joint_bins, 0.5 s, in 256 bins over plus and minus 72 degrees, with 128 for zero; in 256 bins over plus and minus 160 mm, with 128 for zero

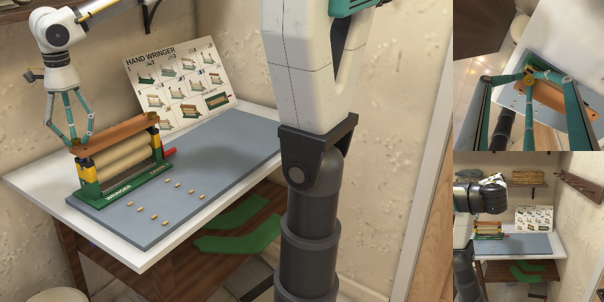R joints 92 -3 -110 68 99 -72 157, 622 127 198, 0 0 -100, 3 -100 0, 22, tips 0 -17 200, 16 7 199, -15 11 200. Torso joints 509. Base. Camera -306 624 706, 56 -67 -49, -77 -63 -3

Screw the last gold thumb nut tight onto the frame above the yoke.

128 128 128 128 128 128 128 56 128 118 128 134 132 128 121 131 128 128 128 128 128
